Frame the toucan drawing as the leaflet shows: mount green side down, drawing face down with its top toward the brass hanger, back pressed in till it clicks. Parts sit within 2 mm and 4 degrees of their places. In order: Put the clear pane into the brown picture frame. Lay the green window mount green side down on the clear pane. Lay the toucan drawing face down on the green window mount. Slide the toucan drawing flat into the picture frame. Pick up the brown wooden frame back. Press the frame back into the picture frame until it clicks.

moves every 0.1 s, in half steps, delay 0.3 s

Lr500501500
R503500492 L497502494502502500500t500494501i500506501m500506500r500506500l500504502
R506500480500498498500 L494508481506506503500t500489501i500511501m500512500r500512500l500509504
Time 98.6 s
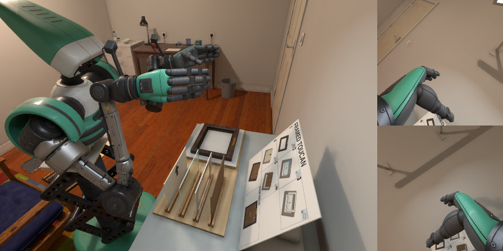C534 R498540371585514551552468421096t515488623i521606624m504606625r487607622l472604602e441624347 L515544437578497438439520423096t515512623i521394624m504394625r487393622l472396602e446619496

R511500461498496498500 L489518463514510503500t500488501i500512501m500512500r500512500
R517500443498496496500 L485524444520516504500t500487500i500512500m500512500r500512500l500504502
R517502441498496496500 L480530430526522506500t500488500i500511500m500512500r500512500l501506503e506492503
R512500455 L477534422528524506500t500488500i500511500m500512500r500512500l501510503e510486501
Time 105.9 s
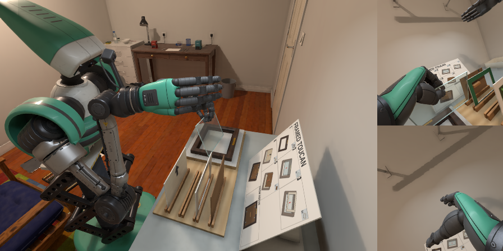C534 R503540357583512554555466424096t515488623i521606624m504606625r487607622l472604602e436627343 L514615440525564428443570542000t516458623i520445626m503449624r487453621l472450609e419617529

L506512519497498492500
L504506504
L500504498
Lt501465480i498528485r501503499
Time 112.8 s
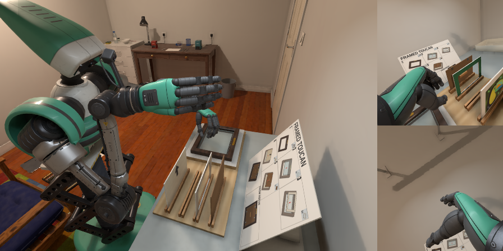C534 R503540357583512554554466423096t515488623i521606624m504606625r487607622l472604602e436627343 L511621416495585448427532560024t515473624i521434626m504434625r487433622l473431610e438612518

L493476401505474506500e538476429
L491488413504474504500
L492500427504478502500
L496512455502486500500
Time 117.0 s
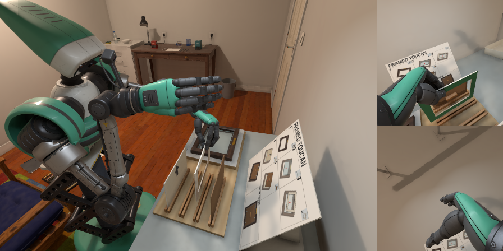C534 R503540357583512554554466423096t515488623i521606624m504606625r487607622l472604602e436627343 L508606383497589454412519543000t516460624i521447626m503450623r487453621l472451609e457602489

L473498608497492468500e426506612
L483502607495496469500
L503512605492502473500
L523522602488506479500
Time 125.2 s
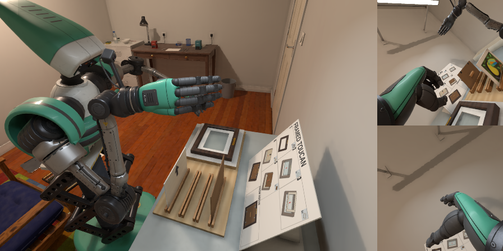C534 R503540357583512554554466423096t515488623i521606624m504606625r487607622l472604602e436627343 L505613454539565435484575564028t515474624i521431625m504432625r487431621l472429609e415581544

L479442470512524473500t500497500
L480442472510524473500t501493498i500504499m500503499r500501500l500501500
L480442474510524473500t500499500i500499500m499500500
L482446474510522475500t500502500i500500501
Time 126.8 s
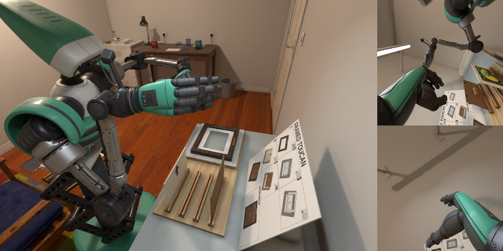C534 R502540356584512553554466423096t515488623i521606624m504606625r487607622l472604602e436627343 L495585440541560431543554572024t515472624i521434626m504433626r487433621l472431609e423573542

B504528444
B505532437
B505535430
B504537424
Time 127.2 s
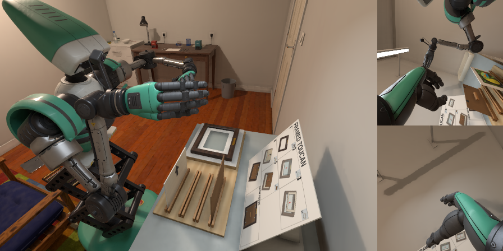C534 R495540351590512543544466417096t515488623i521606624m504606625r487607622l472604602e428627344 L498586434533560427551554567024t515472624i521434626m504433626r487433621l472431609e436573543

B503541418
B503544414
B504545413
B505544414
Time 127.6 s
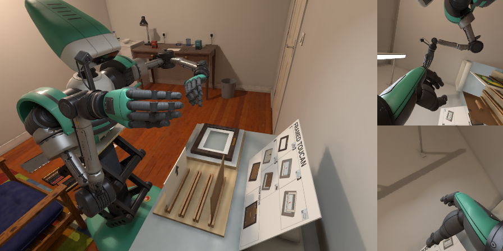C534 R484541341596513524527466410096t515488623i521606624m504606625r487607622l472604602e416627349 L504586422517560422563555556024t515472624i521434626m504433626r487433621l472431609e461573543

B507541419
B509536425
B510532431
B508529437
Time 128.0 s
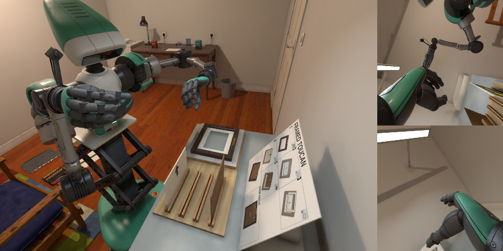C534 R459538339599511500504465406096t515488623i521606624m504606625r487607622l472604602e400627360 L499584413498559419575554538024t515472624i521434626m504433626r487433621l472431609e491573537

B505525445
L494496505 B503521454
B503517465
B502513475
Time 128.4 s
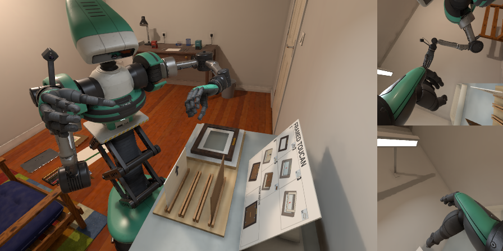C534 R447540334597512480485466407096t515488623i521606624m504606625r487607622l472604602e390627370 L500586399482560422581554523024t515472624i521434626m504433626r487433621l472431609e516573524

B501507486
hold
hold
hold
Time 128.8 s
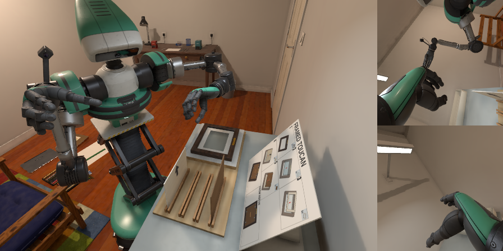C534 R440540335595513471477466409096t515488623i521606624m504606625r487607622l472604602e386627377 L499586395475560424583554515024t515472624i521434626m504433626r487433621l472431609e528573516

hold
hold
L500508504498504496500
L497518510497510492500
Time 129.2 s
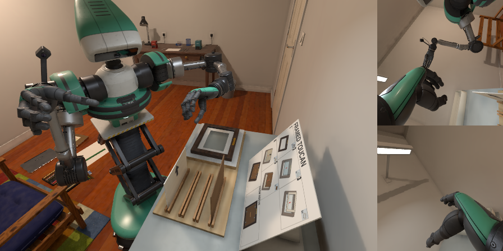C534 R439540335595512470476466409096t515488623i521606624m504606625r487607622l472604602e385627377 L498586394474560424583554514024t515472624i521434626m504433626r487433621l472431609e529573515

L497534516495516486500
L496548520494522479500
L496558524494526475500
L496560526494526475500
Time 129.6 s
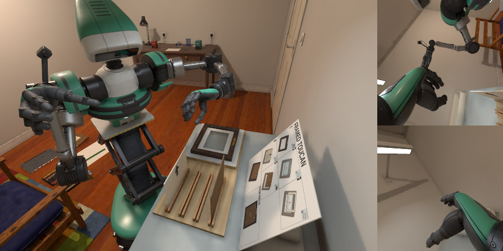C534 R439540335595512471476466409096t515488623i521606624m504606625r487607622l472604602e385627377 L498588396473559424585551510024t515472624i521434626m504433626r487433621l472431609e529574515

L494560526492528475500
L494560526492528475500
L494560526494528475500
L496560526494528475500
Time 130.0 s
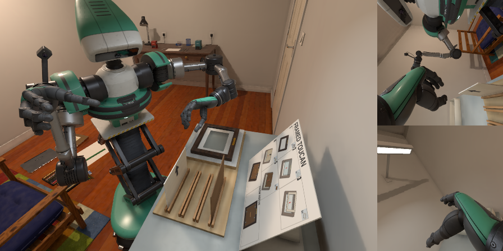C534 R439540335595512471476466409096t515488623i521606624m504606625r487607622l472604602e385627377 L497601401470560426593536491024t515472624i521434626m504433626r487433621l472431609e529576514

L496560526492526473500
L496560526492526473500
L494560526494526475500e501502492
L494560526494526477500e501502492
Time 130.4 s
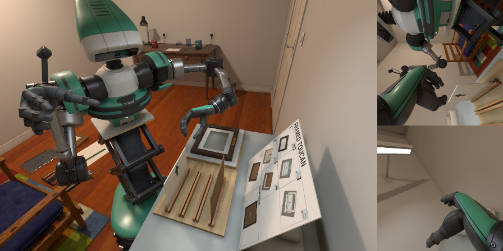C534 R439540335595512471476466409096t515488623i521606624m504606625r487607622l472604602e385627377 L496614406466562429594517470024t515472624i521434626m504433626r487433621l472431609e529578513

L496564520496522482500e503502492
L497566514497516486500e503508490
L499552506499508492500e501512492
L500534502
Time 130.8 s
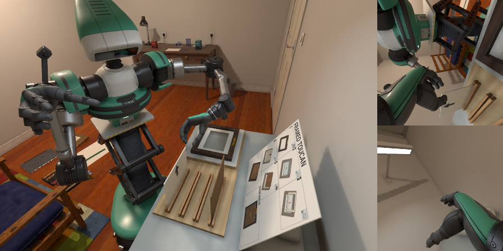C534 R439540335595512471476466409096t515488623i521606624m504606625r487607622l472604602e385627377 L494627412464564432588499453024t515472624i521434626m504433626r487433621l472431609e529579512

L500518502
hold
hold
hold
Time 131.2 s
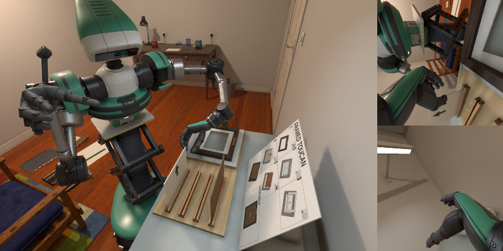C534 R439540335595512471476466409096t515488623i521606624m504606625r487607622l472604602e385627377 L494637413464565433585495448024t515472624i521434626m504433626r487433621l472431609e529581510

hold
hold
L498498500
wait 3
L497504494498500498500
L491508487
L486510477500498496500
L485510467
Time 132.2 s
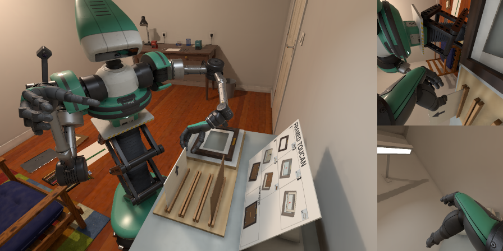C534 R439540335595512471476466409096t515488623i521606624m504606625r487607622l472604602e385627377 L494637413464565433585495448024t515472624i521434626m504433626r487433621l472431609e529581510

L485508461
L485506463t500499501i500504500m500504500r500503500l500503500
L489504469t500497501i500506500m500506500r500505500l500505500
L492502477t500496500i500507499l500505500
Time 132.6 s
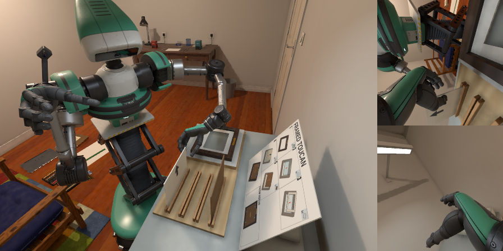C534 R439540335595512471476466409096t515488623i521606624m504606625r487607622l472604602e385627377 L492639408466566433586492449024t515472624i521434626m504433626r487433621l472431609e530582506

L495500490t500495500i500507500m500506500r500505500l500505500
Lt500495500i500506500m500506500r500505500l500505500
Lt500496500i500505500m500506500r500505500l500505500
Lt500495500i500507500m500506500r500505500l500506500
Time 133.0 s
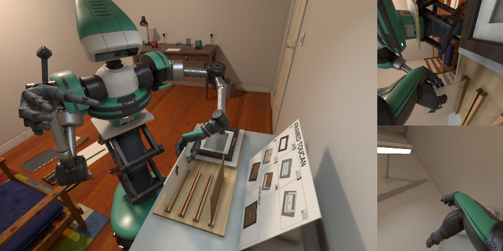C534 R439540335595512471476466409096t515488623i521606624m504606625r487607622l472604602e385627377 L489640402466566433586493449016t515470625i521439626m504438626r487437621l472435609e530583499

Lt500495500m500506500r500505500l501506500
Lt500495500m500504499r500505500l501506500
Lt500492497i500507497m500502498r500508500l500507500
Lt502477490i499514494m500505497l500506500
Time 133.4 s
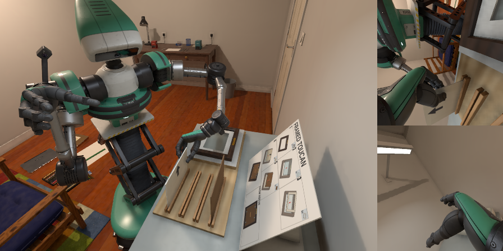C534 R439540335595512471476466409096t515488623i521606624m504606625r487607622l472604602e385627377 L489640401466566433586492449004t515465625i521446626m504445626r487443622l472441609e530583499

L500492500t505464480i498522489m501508495
L500482500t505460477i498523488m501508495
L500462500t505460477i498524487m500509495
L500448500t504463479i497526487r502506497
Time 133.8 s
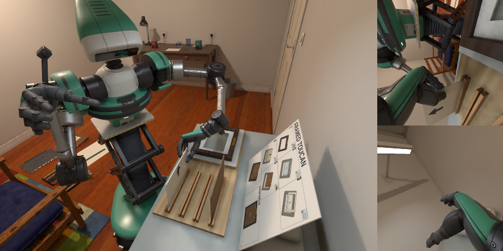C534 R439540335595512471476466409096t515488623i521606624m504606625r487607622l472604602e385627377 L489640401466566433586492449000t515463625i521449626m504450624r487451622l472449610e530583499

L500448500m501511495
L498460500
L498478500r500503498
hold
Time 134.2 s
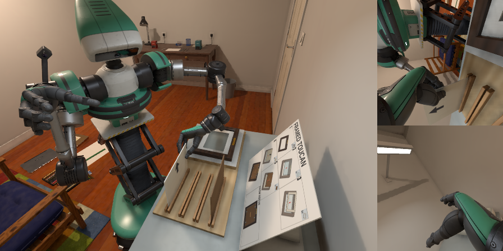C534 R439540335595512471476466409096t515488623i521606624m504606625r487607622l472604602e385627377 L489633401466566433586492449000t516460624i521448626m502451624r487452622l473451609e530581500

hold
L500500500498500500500
hold
hold
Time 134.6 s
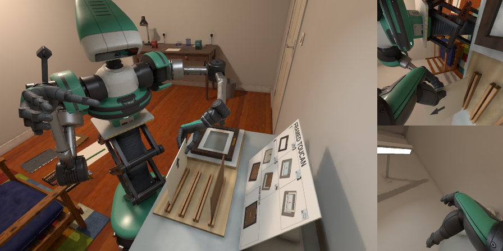C534 R439540335595512471476466409096t515488623i521606624m504606625r487607622l472604602e385627377 L489628401466566433586492449000t517461624i522448626m507451625r488454621l473451609e531579500

L502488502504496500500
L504476504510492501500
L510458505516486501500t502463479m498511493
L514444505522480502500
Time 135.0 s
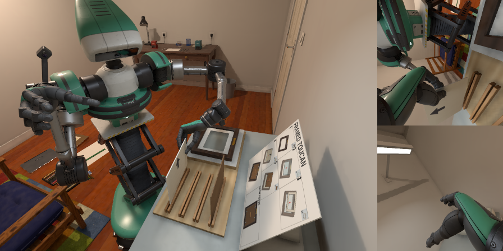C534 R439540335595512471476466409096t515488623i521606624m504606625r487607622l472604602e385627377 L489628401466566433586492449000t517461624i522448626m507451625r487454621l473451609e531579500

L518434506526478502500e500462504
L518430506528476502500
L518430506528476502500
L518430506528474502500
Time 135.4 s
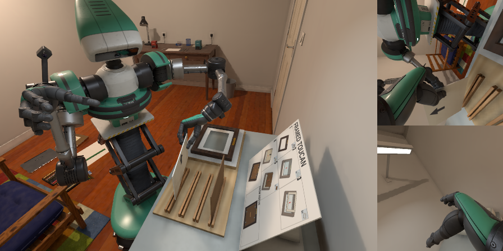C534 R439540335595512471476466409096t515488623i521606624m504606625r487607622l472604602e385627377 L491620402472573437590498457000t517461624i522448626m505451624r487454621l473451609e531576501

L517430508528474502500
L518430506528476502500
L518430506528476502500
L518432504528476502500
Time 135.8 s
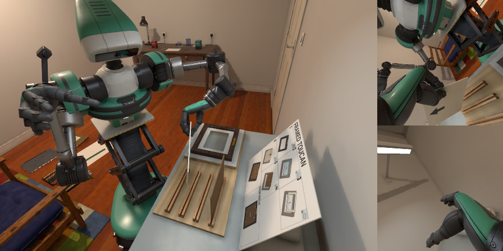C534 R439540335595512471476466409096t515488623i521606624m504606625r487607622l472604602e385627377 L495608404480583448596506472000t517461624i522448626m504451624r487454621l473451609e530568501

L518432504528474502500
L518432504528474502500e491462485
L520432506528476500500e489460483
L518430506528476500500e488460481
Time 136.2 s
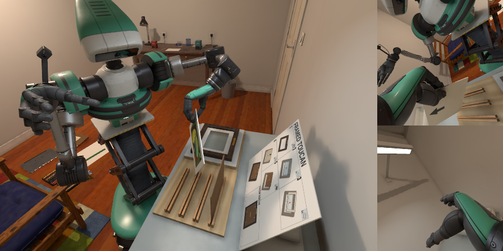C534 R439540335595512471476466409096t515488623i521606624m504606625r487607622l472604602e385627377 L499592406487593465599512494000t517461624i522448626m504451624r487454621l473451609e529562499

L518432504528474502500e486460479
L520432504528474502500e486464475
L520436506528476502500t501463479r501502499e484464477
L519444508528476500500e484466475
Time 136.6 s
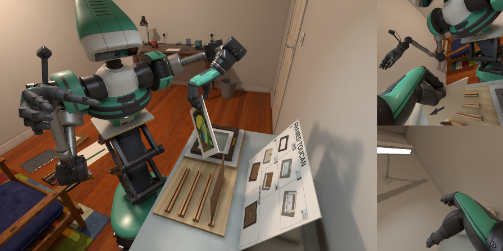C534 R439540335595512471476466409096t515488623i521606624m504606625r487607622l472604602e385627377 L503578407490598483598512515000t517461624i522448626m504451624r487454621l473451609e527554496

L521466510528476500500
L521492514528476500500
L522524520528476502500
L524544524528476500500
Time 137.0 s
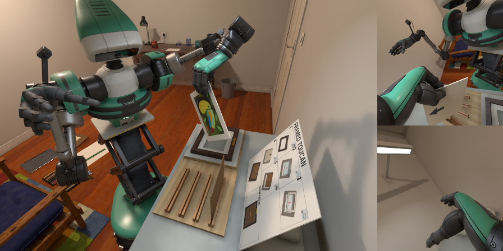C534 R439540335595512471476466409096t515488623i521606624m504606625r487607622l472604602e385627377 L508565409490599501593509535000t517461624i522448626m504451624r488454621l473451609e524546491

L526552528530476501500
L524552528530476501500
L524554526528476500500m501512492r500501500
L522554526528476500500
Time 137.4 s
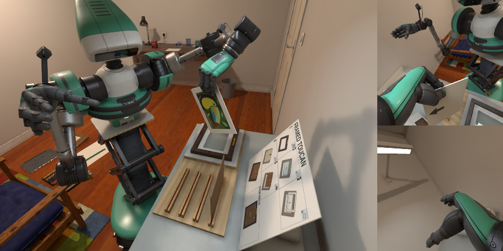C534 R439540335595512471476466409096t515488623i521606624m504606625r487607622l472604602e385627377 L512568414487597520585501552000t517461624i522448626m504451624r488454621l473451609e524546491

L524554526528476502500
L524554526528478502500r501503499
L524554526530478501500
L524554526530476501500
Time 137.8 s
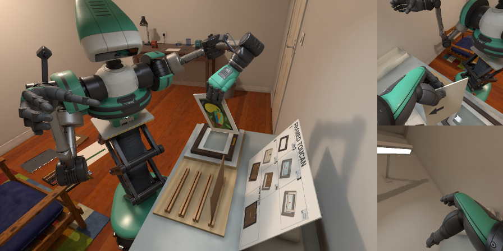C534 R439540335595512471476466409096t515488623i521606624m504606625r487607622l472604602e385627377 L517579420481591537575489565000t516461624i522448626m504451624r488453621l473451609e526549494

L526554526528476500500
L526554528528476500500
L526554528528476500500
L524554528528476500500e504510500
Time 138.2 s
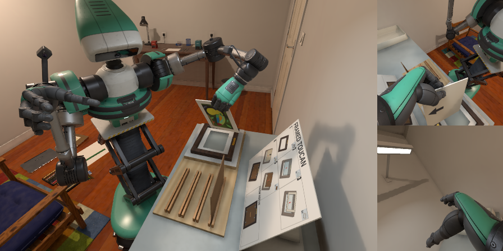C534 R439540335595512471476466409096t515488623i521606624m504606625r487607622l472604602e385627377 L522590426472581552563475573000t516461624i522448626m503451624r488454621l473451609e527553496

L522556526528478502500
L520554522524482502500
L515550515516488499500
L507542509508494499500
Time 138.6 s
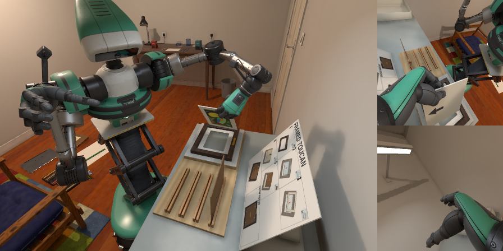C534 R439540335595512471476466409096t515488623i521606624m504606625r487607622l472604602e385627377 L527602433461569562550460577000t516461624i522448626m503451624r488454621l473451609e528556497

L502526504t501463479i497527486r500502499
L500514502502498500500
hold
L500500500
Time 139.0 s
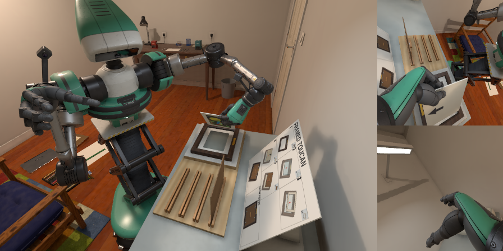C534 R439540335595512471476466409096t515488623i521606624m504606625r487607622l472604602e385627377 L530612436454560565543450576000t516461624i522448626m503451624r488454621l473451609e529560497

hold
hold
L500510502504500504500
L502524504509498509500
L502530504509496509500
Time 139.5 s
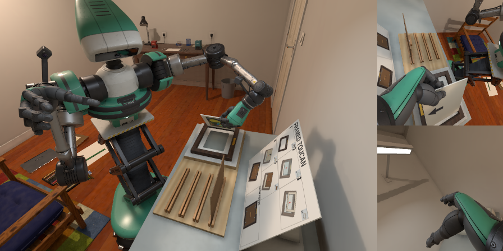C534 R439540335595512471476466409096t515488623i521606624m504606625r487607622l472604602e385627377 L530614436454560566542450575000t516461624i521448626m503451624r488454621l473451609e529560496

L504528502505498506500t501464480m502513492
L508518501
L508508501
L504502502498500496500
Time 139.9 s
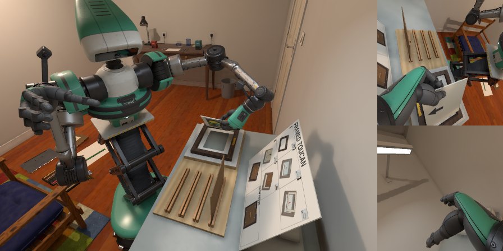C534 R439540335595512471476466409096t515488623i521606624m504606625r487607622l472604602e385627377 L530618437450554567543448574000t516461624i521448626m503451624r488454621l473451609e529563494

L500502504499500492500
L493502507497500490500
L489502511495500488500
L491500515
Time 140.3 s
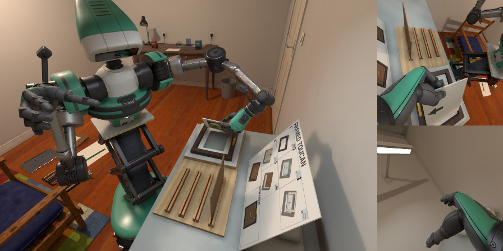C534 R439540335595512471476466409096t515488623i521606624m504606625r487607622l472604602e385627377 L532620437450554568544448574000t516461624i521448626m504451624r488454621l473451609e529564493

L495498516
hold
hold
hold
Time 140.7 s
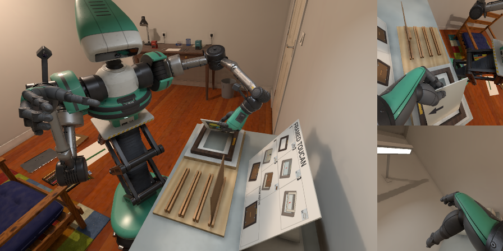C534 R439540335595512471476466409096t515488623i521606624m504606625r487607622l472604602e385627377 L530621439454559566540447575000t516461624i521448626m504451624r488454621l473451609e529563499

L501498508
L503496516
L504496520500502500500
L504498520
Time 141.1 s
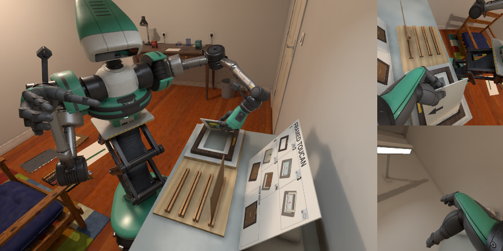C534 R439540335595512471476466409096t515488623i521606624m504606625r487607622l472604602e385627377 L530621441454559566540447575000t516461624i521448626m504451624r488454621l473451609e529563500

L503504514
L499508506t499472487i498520491m501510494
L497512506500502498500t499490496i499507497m500503498r500501500
L499512506t500501500i500499500m500499500r500499500
